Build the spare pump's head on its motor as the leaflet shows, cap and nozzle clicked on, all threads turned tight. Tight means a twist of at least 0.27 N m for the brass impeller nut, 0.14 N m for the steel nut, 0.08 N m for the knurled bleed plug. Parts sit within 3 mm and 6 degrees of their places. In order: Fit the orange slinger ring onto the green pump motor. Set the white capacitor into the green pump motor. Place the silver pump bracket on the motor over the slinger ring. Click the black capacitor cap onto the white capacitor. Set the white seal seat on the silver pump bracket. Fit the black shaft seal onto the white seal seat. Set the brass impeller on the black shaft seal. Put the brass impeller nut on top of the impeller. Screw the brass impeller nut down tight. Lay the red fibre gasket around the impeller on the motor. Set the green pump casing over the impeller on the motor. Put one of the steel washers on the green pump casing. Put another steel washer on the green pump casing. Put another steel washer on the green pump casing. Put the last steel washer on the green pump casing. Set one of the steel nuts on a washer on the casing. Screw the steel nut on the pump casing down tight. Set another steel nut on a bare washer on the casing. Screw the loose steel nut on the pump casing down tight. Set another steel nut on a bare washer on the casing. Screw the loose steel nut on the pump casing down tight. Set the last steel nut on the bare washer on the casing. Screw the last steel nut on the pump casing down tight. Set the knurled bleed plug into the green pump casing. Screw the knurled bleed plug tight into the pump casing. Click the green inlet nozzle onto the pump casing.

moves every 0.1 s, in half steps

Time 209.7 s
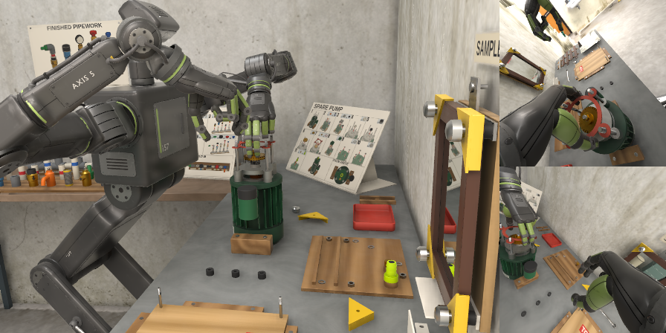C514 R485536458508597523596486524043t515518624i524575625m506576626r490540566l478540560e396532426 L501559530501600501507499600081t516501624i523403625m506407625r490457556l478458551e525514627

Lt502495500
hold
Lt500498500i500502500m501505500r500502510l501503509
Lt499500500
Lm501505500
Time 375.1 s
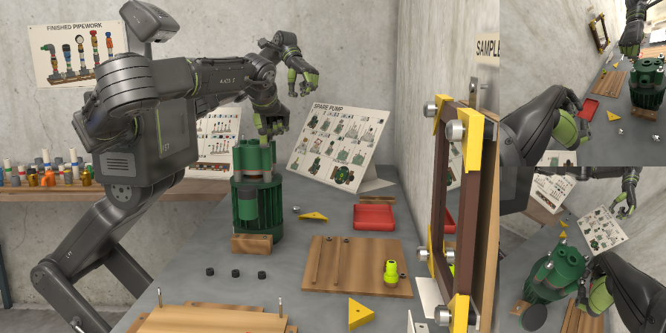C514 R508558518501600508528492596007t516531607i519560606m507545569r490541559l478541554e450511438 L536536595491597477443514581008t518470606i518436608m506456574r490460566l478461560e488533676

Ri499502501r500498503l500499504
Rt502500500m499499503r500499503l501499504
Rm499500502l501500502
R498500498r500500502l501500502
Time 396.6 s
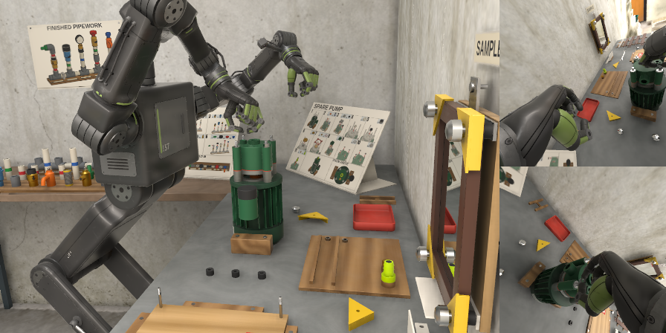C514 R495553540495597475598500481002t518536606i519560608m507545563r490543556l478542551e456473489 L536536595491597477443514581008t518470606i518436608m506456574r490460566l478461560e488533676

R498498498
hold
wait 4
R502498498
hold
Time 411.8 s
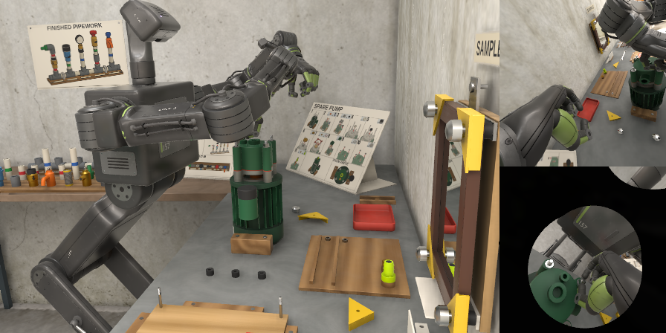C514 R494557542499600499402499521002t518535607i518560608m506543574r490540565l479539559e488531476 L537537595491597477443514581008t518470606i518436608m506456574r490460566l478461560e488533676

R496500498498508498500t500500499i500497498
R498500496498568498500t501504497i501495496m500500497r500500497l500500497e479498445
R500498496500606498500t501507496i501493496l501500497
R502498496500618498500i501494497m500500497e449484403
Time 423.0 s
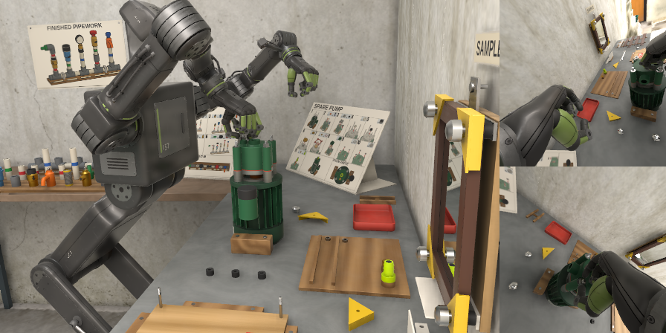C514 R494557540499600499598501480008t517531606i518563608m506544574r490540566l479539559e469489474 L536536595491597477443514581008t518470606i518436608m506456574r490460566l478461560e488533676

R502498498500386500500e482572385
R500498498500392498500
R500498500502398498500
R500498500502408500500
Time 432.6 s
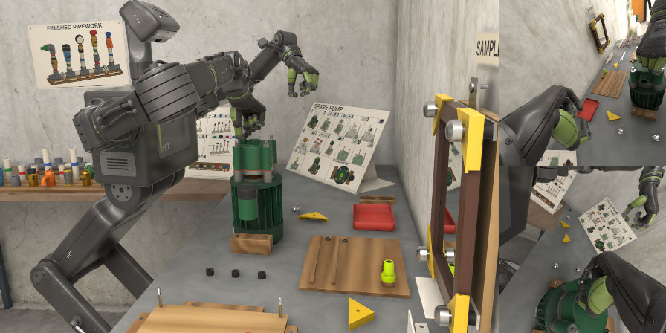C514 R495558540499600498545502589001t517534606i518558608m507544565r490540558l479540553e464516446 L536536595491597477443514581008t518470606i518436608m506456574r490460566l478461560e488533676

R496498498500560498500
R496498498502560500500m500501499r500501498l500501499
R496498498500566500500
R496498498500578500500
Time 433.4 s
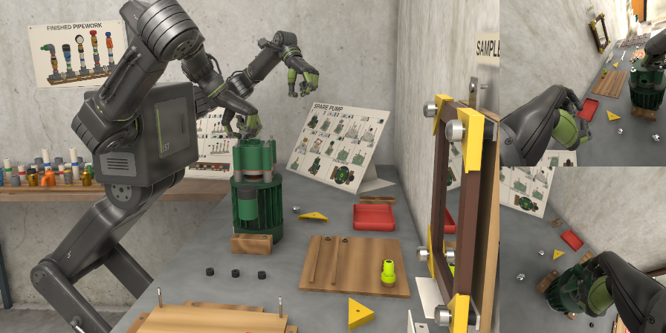C514 R494557539500600499600500497002t517535606i518558608m507545563r490542556l478542551e463489466 L537536595491597477443514581008t518470606i518436608m506456574r490460566l478461560e488533676

R494498500500620500500e513442629
R496498500500620502500
R496498502500620502500
R496498502498586500500e516500571
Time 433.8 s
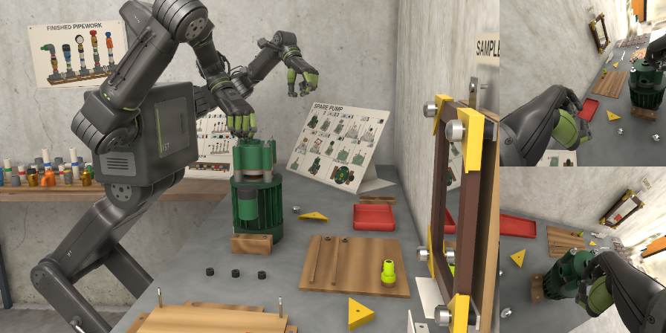C514 R494557540500600499555499416002t517535606i518558608m507545563r490542556l478542551e466480490 L536536595491597477443514581008t518470606i518436608m506456574r490460566l478461560e488533676

R496498500498538500500
hold
Rt502506498i502491495r500501500l500500499
R498498500500502502500
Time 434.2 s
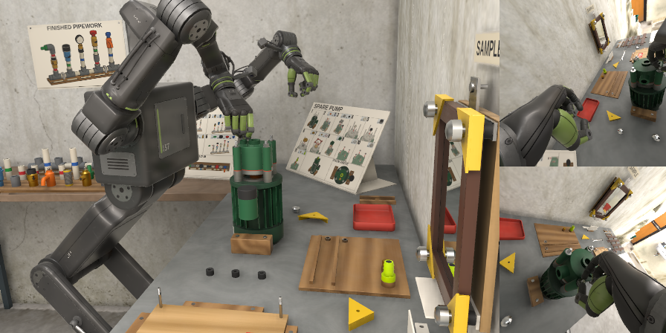C514 R493557540500600499548499412002t517535606i518558608m507545563r490542556l478542551e467481494 L536536595491597477443514581008t518470606i518436608m506456574r490460566l478461560e488533676

R498500500500536502500
R498500502502582500500i501492495e526520539
R498500502500576500500t500503499i500497498
Rt500499500i500502500m500500501r500499500l500500501e517516513
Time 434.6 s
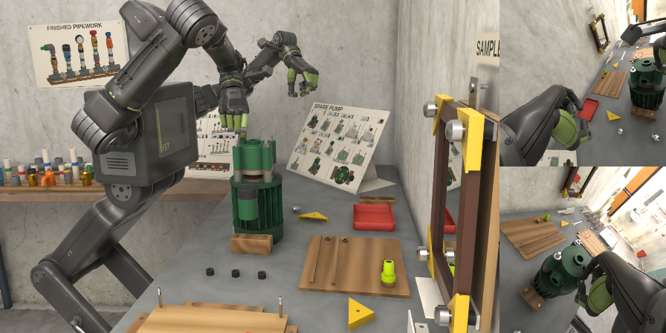C514 R493556540500600498507498400001t518535606i518558608m507545563r490543556l478542550e471483499 L536536595491597477443514581008t518470606i518436608m506456574r490460566l478461560e488533676

Rt500495501i500505500r500499501
R498502500502500500500m500500502l500499502
R498500498t500498500m500499502r500500502
Rt500500499m500499505r500499504l501499504
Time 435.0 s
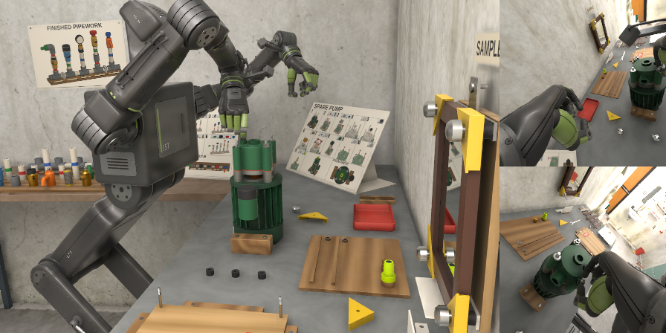C514 R493557540500600499506499400007t518531607i518563608m507544565r490542558l477541552e471484499 L536536595491597477443514581008t518470606i518436608m506456574r490460566l478461560e488533676

Rm500499506r500499505l501499504
Rm500500506r500499505l501499504
Rm500500504r500499504l501499503
Rm500500503r500499503l501499503
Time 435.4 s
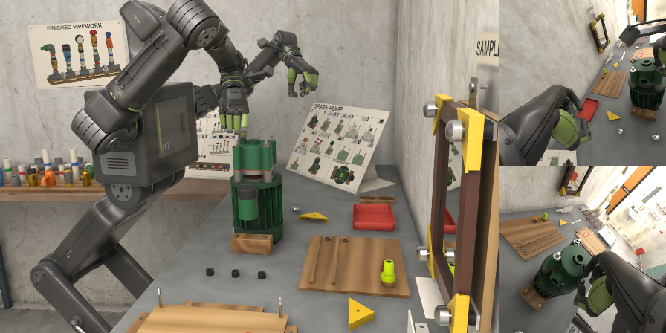C514 R493557540500600499506499400007t518532606i518563608m507543572r490540564l478539557e471484499 L536536595491597477443514581008t518470606i518436608m506456574r490460566l478461560e488533676

R500500498500492500500r500500502
R500500498500452500500m500500502r500500502
R500502496502408500500
R500502494502384500500
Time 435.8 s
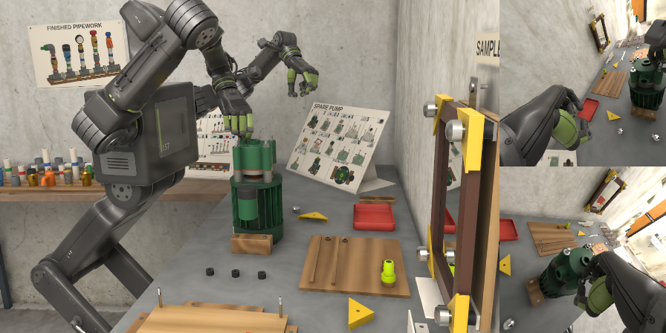C514 R493557540500600499539499408007t518532606i518563608m507543574r490540566l478539559e471484494 L536536595491597477443515581008t518470606i518436608m506456574r490460566l478461560e488533676

R502498494500380500500
R502498498500380500500
R500498500500380500500e486542389
R500498500500380500500
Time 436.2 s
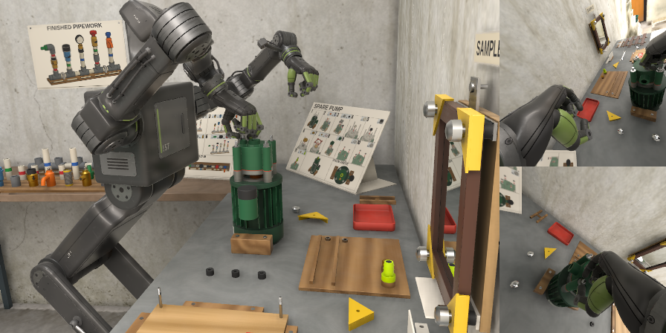C514 R494557540499600499599501484007t518532606i518563608m507543574r490540566l479539559e469490472 L536536595491597477443514581008t518470606i518436608m506456574r490460566l478461560e488533676

R500498498500386498500
R502498498500394498500l500500501e480578399
R502498498500400500500
R502498500502410500500
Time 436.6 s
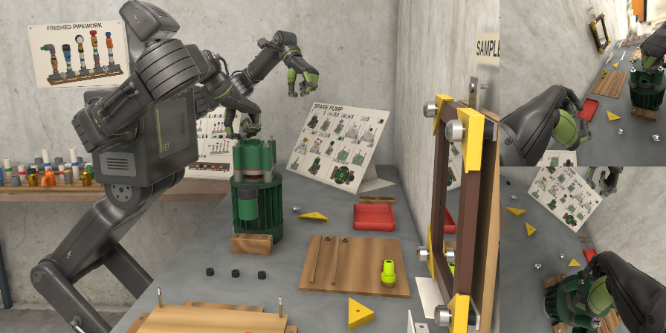C514 R494558540499600498581501558007t518532606i518563608m507543574r490540566l478539560e465506451 L536536595491597477443514581008t518470606i518436608m506456574r490460566l478461560e488533676

R500498500502424500500
R500500500500436500500
R500500500500440500500
R498498500500440500500e512536497
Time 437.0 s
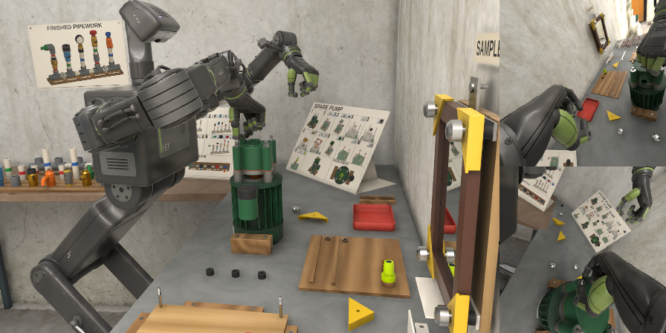C514 R495558540499600499545501589007t518532606i518563608m507543574r490540566l478539560e465518446 L536536595491597477443514581008t518470606i518436608m506456574r490460566l478461560e488533676

R498498498500440500500
R498498500500440498500
R498500500500440500500
R498500500500428500500
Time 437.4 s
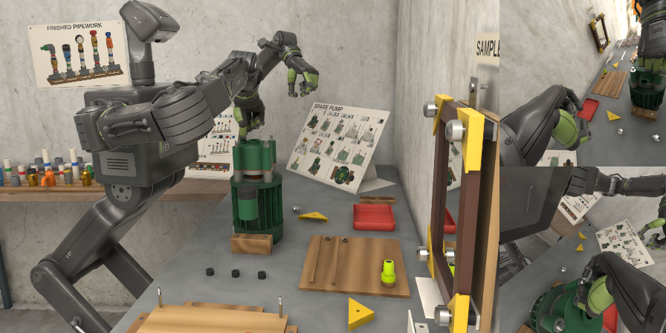C514 R495558541499600499501501600007t518532606i518563608m507543574r490540566l478539560e470526449 L536536595491597477443514581008t518470606i518436608m506456574r490460566l478461560e488533676

R498500500500406500500
R498500502500386498500t500499501e560530575
R496500502500380498500
R496502500500380500500t499505501i500495500e553500595
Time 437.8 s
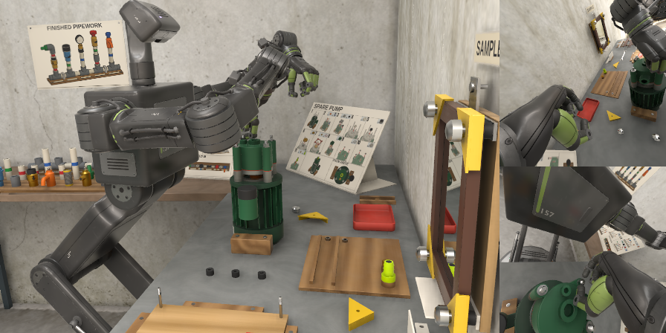C514 R494558541500600499427500569007t518531607i518563608m507543574r490540566l478539560e482533463 L537536595491597477443514581008t518470606i518436608m506456574r490460566l478461560e488533676

R496502500498378500500t499505500
R494498500498400498500i500495500e533490582
R496498498500450498500t500499499i500499499
R498498496498508498500t500500498i500497498m500500499r500500499l501500499
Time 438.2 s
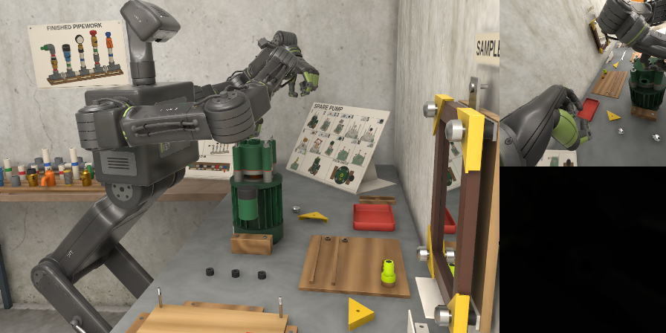C514 R494558542499600500402499521002t517534606i518559608m507543574r490540566l478539560e489532478 L537536595491597477443514581008t518470606i518436608m506456574r490460566l478461560e488533676

R498500496498566498500t501502498i501497498m500500497r500500497l501500498
R500498496500602500500i501496499l501500497e463494416
R502498496500616500500i501496499m500500497r500500497
R500500496500618500500t500503499m500500497r500501498l500500498
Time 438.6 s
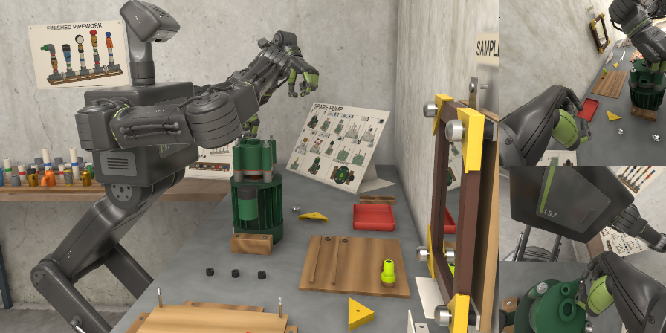C514 R494558541499600498441501580002t518534605i519558608m507543571r490540563l479539557e482531463 L536536595491597477443514581008t518470606i518436608m506456574r490460566l478461560e488533676

R500500496500620500500t500504499i500495498m500500497r500501498l500501498e435470411
R498500494500614500500i501494497m500500497r500501497l500501498
R498500496500608498500t500505498m500500497l500501498
R498500496502602498500t501505498i502493496r500500497l500501498
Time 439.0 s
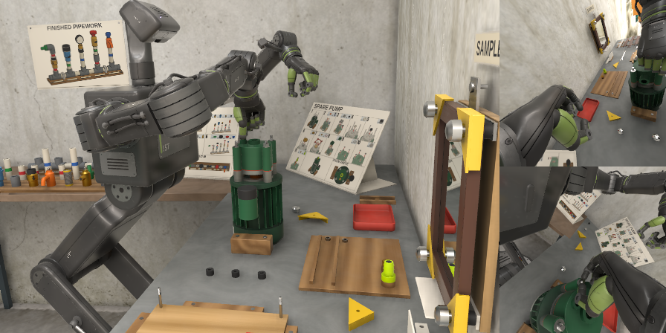C514 R495558540499600498518502598002t517534606i519558608m507543567r490541560l479540555e469523448 L536536595491597477443514581008t518470606i518436608m506456574r490460566l478461560e488533676

R496500496502596498500t501506497m500501498r500501497l500501498e455426482
R496500496502592500500t501508497i501491495m500501498l500501498
R494498496500592500500m500501498l500501498
R494498498500594500500m500501498r499501498l500501498
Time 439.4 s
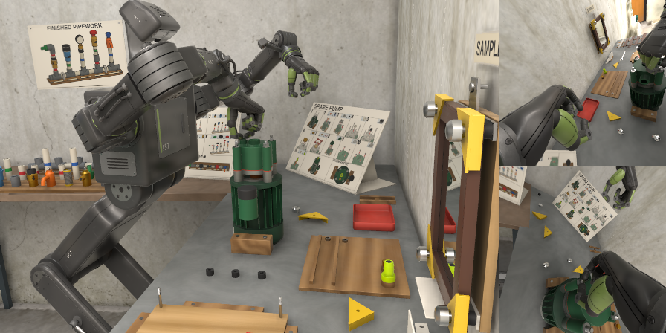C514 R495557540499600498577502564002t518535606i518558608m507545564r490542557l478541552e462507448 L537536595491597477443514581008t518470606i518436608m506456574r490460566l478461560e488533676

R494500498500596498500
R494500498500602498500e511416584
R494500500500608500500
R494500500500614500500e513422623
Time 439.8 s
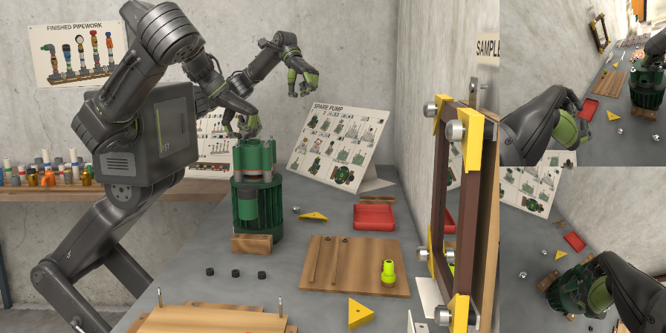C514 R494557539499600500600501493002t517535606i518559608m507545564r490542556l478542551e464491464 L536536595491597477443514581008t518470606i518436608m506456574r490460566l478461560e488533676

R494500500498616500500
R494500500498618500500
R496500500498614498500t501506498i502492496m500500499
R496500500498580498500t501502499i501496498e516494571
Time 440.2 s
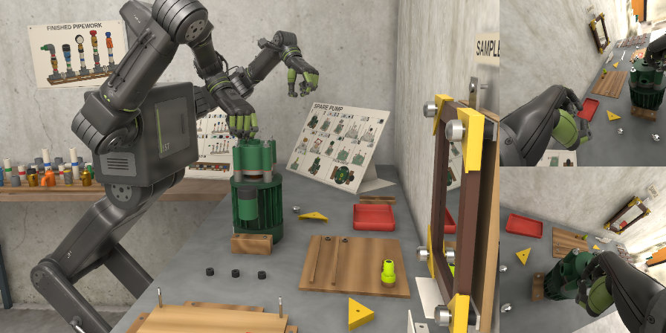C514 R494557540500600499563499422002t516535606i519559609m507545563r490542556l478542551e466481488 L536536595491597477443514581008t518470606i518436608m506456574r490460566l478461560e488533676

Rt501499500i500501500m500500501
Rt501497500i499503500m500500501
Rt501496501i499504500
Rt500497500
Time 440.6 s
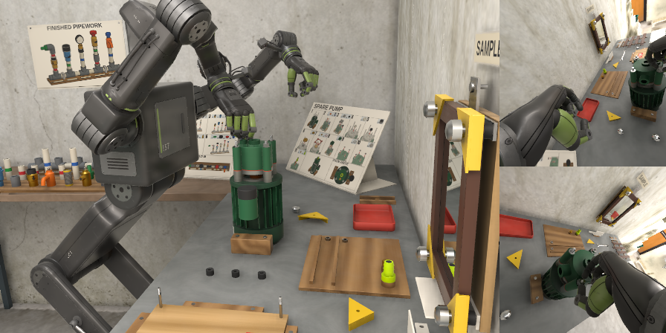C514 R493557540500600499558499419007t517532607i518562609m507545564r490542556l478542551e468481491 L536536595491597477443514581008t518470606i518436608m506456574r490460566l478461560e488533676

Rm500499503r500498502l500499501
Ri500501499m500499506r500498506l501498505
Ri500500499m500498507r500500505l500499504
Rm500500506r500500504l501498504
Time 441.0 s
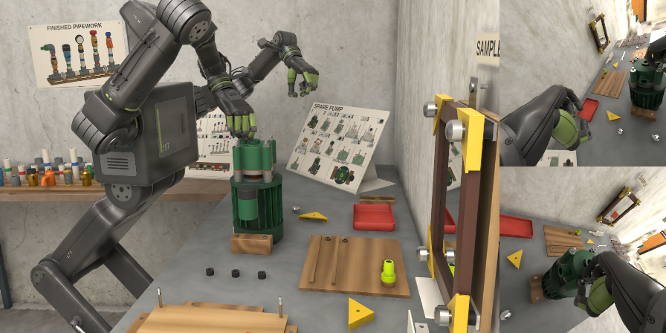C514 R493557540500600499558499419007t517531606i518563608m507543570r490541561l478540555e468481491 L536536595491597477443514581008t518470606i518436608m506456574r490460566l478461560e488533676

R500496496m500500505r500500502l501498503
Rr500500502l501499503
Rr500500502
Rr500500502
Rr500500502l500500502
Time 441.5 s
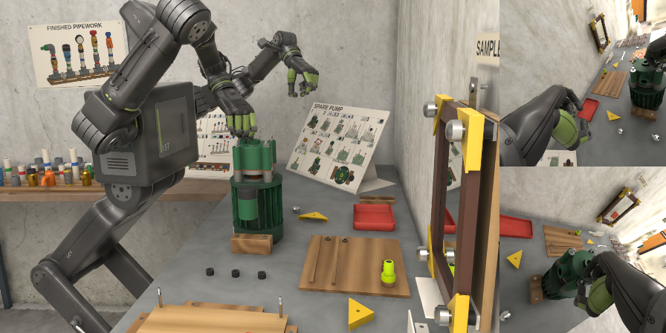C514 R494557540500600499558499419007t517531606i518563608m507544574r490541564l479539558e468481491 L536536595491597477443514581008t518470606i518436608m506456574r490460566l478461560e488533676

R498498498500488500500
R498498498500454500500r500500501l500500501
R500500498500424498500r500499501
R500500496500412498500
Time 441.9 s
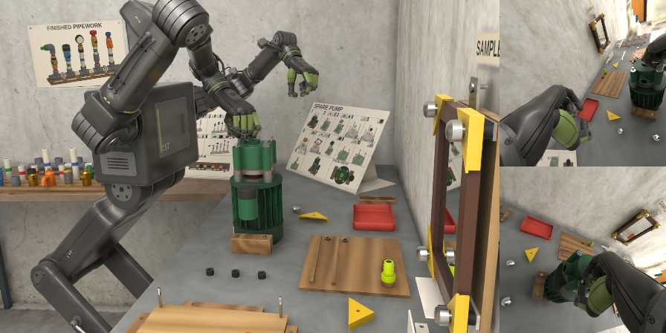C514 R494557540500600498580499440007t517531606i518563608m507544574r490541566l478539560e467483484 L536536595491597477443514581008t518470606i518436608m506456574r490460566l478461560e488533676

R500498496500412498500
R500498498500412496500e487538411
R502500500500410496500
R500500500500410498500
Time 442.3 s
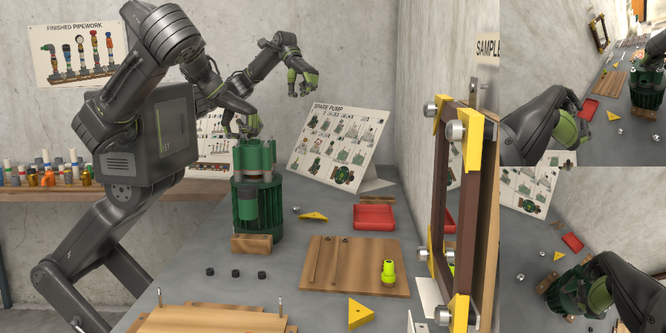C514 R494557540502600499600498510007t517531606i518563608m507544574r490540566l479539560e465491464 L536536595491597477443514581008t518470606i518436608m506456574r490460566l478461560e488533676

R500498498500426498500
R500498496500458498500
hold
hold
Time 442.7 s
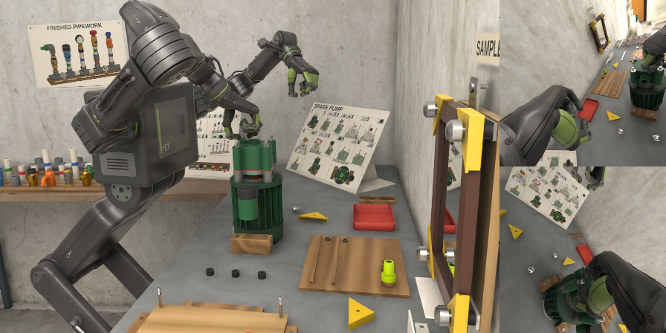C514 R495557539503600500593497536007t517531606i518563608m507544574r490540566l479539560e463500454 L536536595491597477443514581008t518470606i518436608m506456574r490460566l478461560e488533676

R498498500
hold
hold
R498502498
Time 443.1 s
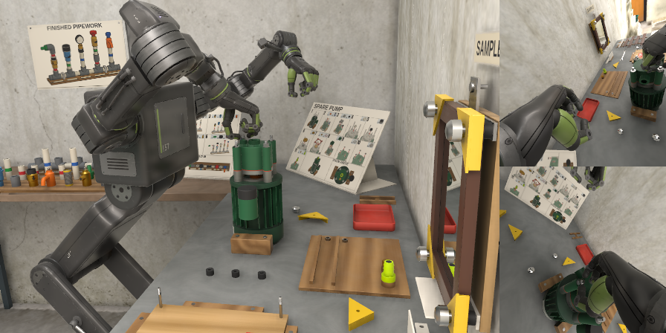C514 R495557540503600500593497536007t517531606i518563608m507544574r490540566l479539560e463500454 L536536595491597477443514581008t518470606i518436608m506456574r490460566l478461560e488533676

R498504498t501504500i501495500
R498504500
Rt500504500i500495500
Rt500499500i500495500
R498498498t501502498i501496498
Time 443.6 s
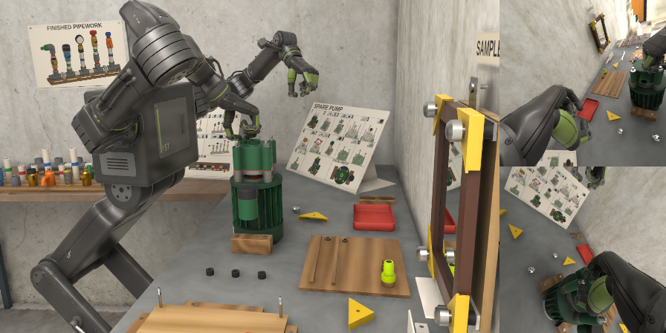C514 R495558540503600500593497536003t517534606i518559608m507544574r490540566l479539560e463500454 L536536595491597477443514581008t518470606i518436608m506456574r490460566l478461560e488533676

Rt502512493i503488492m500500497r500500498l500501498
Rt503521487i505481485r500500497l501500497
Rt503522486i504479484m500500497l501501497
Rt503523486i502478484m500500497r500500497l501501497
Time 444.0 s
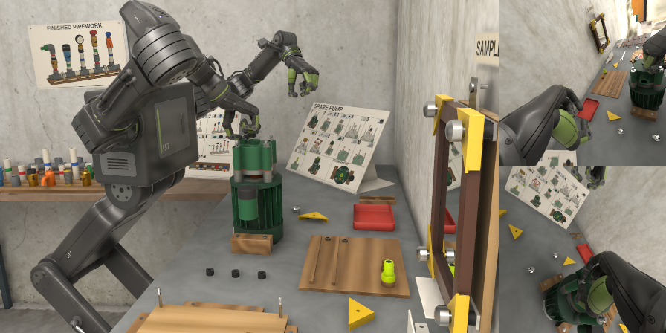C514 R495558540503600500593498536001t517534605i519558608m507544571r490540563l479539557e463500454 L536536595491597477443514581008t518470606i518436608m506456574r490460566l478461560e488533676

Ri504477483m500500497r500500497
Rm500500497l500500498
Rt504523484i505477482m500500497r500500497l500500498
hold
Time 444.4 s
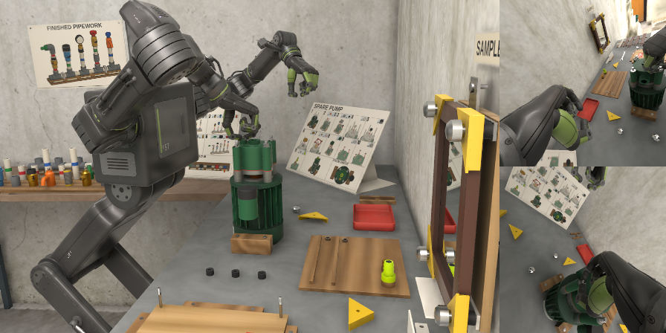C514 R495558540503600500593497536001t517535606i519558609m507544567r490540560l479540554e463500454 L536536595491597477443514581008t518470606i518436608m506456574r490460566l478461560e488533676

R498500496500508500500m500500497r500501497l500501498e498488508
R498500496500540500500e506462542
R498500496500578500500t505523485m500500497r500501498l500501498
R498500496500596500500
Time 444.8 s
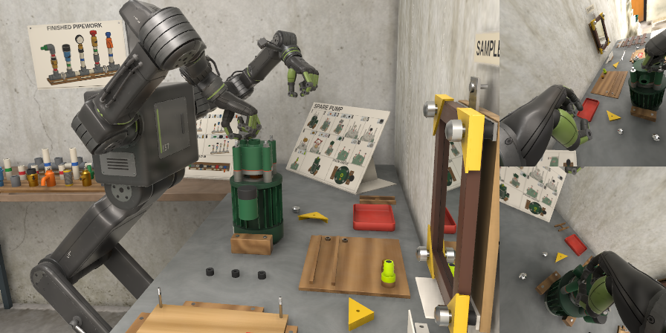C514 R494558540503600499600497508001t516535606i519558609m507544564r490541558l478541552e465493463 L536536595491597477443514581008t518470606i518436608m506456574r490460566l478461560e488533676

R498500496500594500500
R498500494498560500500m500501499r500501499
hold
R498500494500504500500
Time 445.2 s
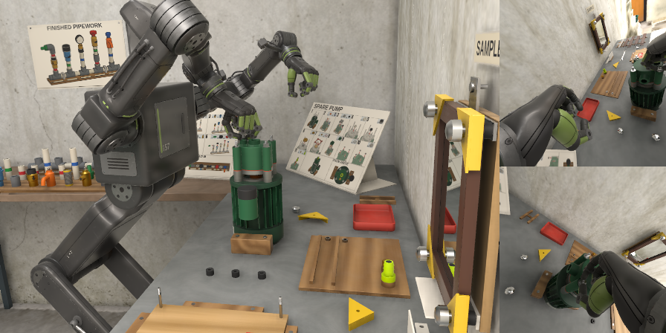C514 R494558540503600497593497464002t515535606i519558609m507545563r490542557l478541551e467486476 L536536595491597477443514581008t518470606i518436608m506456574r490460566l478461560e488533676

Rr499501499
hold
R498502494500506500500
R498502494500536500500e502482544
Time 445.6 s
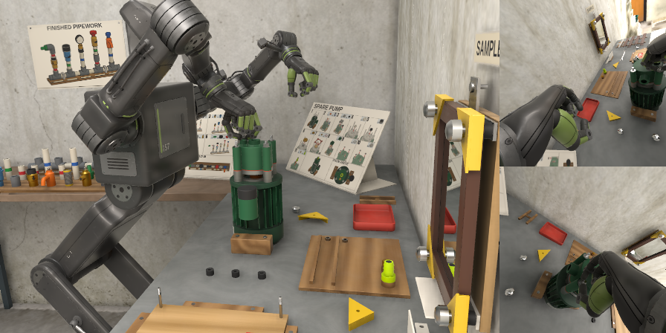C514 R494558540503600498592496460002t516535606i519558609m507545563r489542556l478542551e467486477 L536536595491597477443514581008t518470606i518436608m506456574r490460566l478461560e488533676

R496502494500564500500
R496502494498550500500
R496502494498522500500
hold
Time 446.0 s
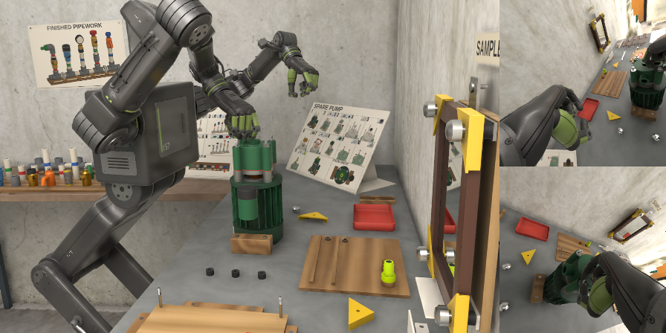C514 R494557540503600496577495436002t514535606i519558609m507545563r489542556l478542551e468483486 L537537595491597477443514581008t518470606i518436608m506456574r490460566l478461560e488533676

hold
R496502494500534502500t509524484r500501500
R496502494500562502500
R494502494500550500500
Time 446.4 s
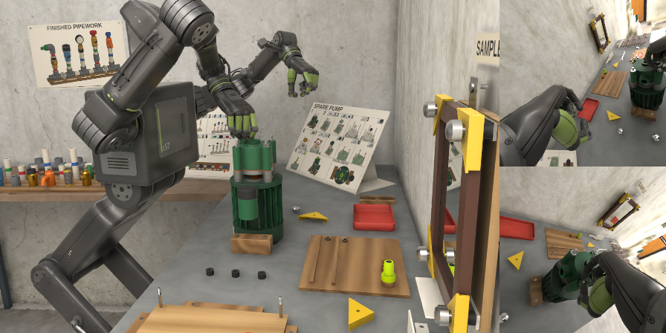C514 R494557540502600496557495418002t513535606i519558609m507545563r490543556l478542551e469482492 L537536595491597477443514581008t518470606i518436608m506456574r490460566l478461560e488533676

R494502494500520500500
hold
hold
R494500492t509519488i503481486
Rt503507497i500493496
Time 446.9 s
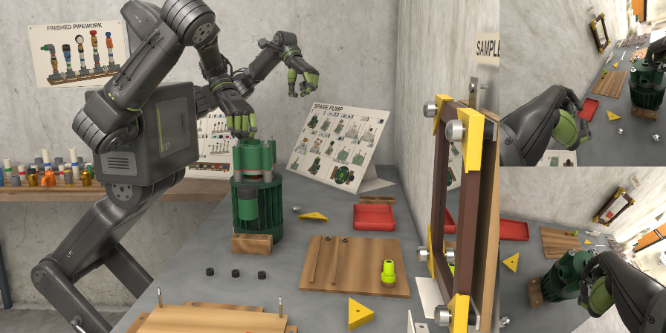C514 R494557540502600496554496416002t512534607i519558609m507545563r490543556l478542551e469482493 L537536595491597477443514581008t518470606i518436608m506456574r490460566l478461560e488533676

R494498492t500499500i500501500
Rt500497500i500503500
Rt499495501i500505500
Rt499496500
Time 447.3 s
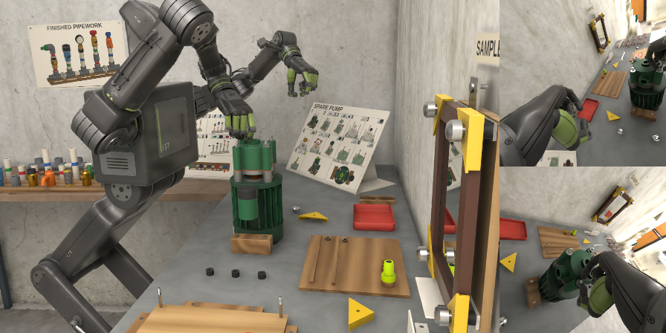C514 R493557539502600496554495416006t512532607i519561609m507545563r490543556l478542551e469482493 L536536594491597477443514581008t518470606i518436608m506456574r490460566l478461560e488533676

Rt502499500i499503500m500499505r500498504l500499504
R500500502t504501499i499502499m500499506r500497506l501498505
R500500502i499501499m500500506r500497507l501498506
R500500502t503501500m499500506r500499505l501499504
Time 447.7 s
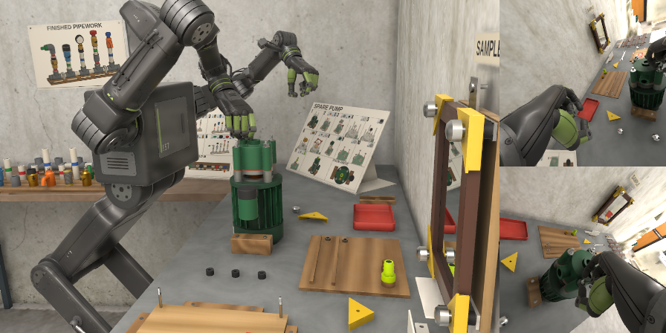C514 R494557540502600496554495416008t515530607i518563608m507544567r490540561l478540555e469482493 L536536595491597477443514581008t518470606i518436608m506456574r490460566l478461560e488533676

Rm499500505r500500504
Rm500499504l501500502
Rt501500500
Rm500500501
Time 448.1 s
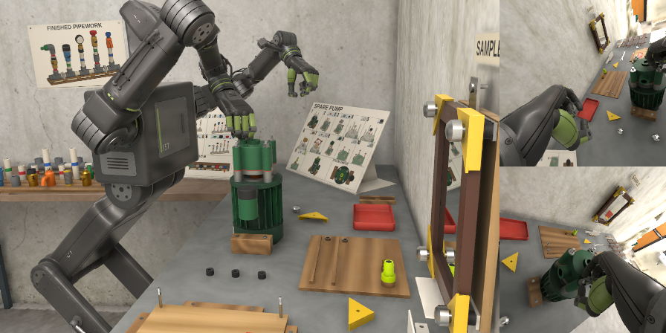C514 R494557540502600496554496416007t517531607i518563608m506543573r490540566l479539559e469482494 L536536595491597477443514581008t518470606i518436608m506456574r490460566l478461560e488533676

R498494500m500500501
R500478498
R514464499500494500500t500497500i500503500
R552466499500476500500
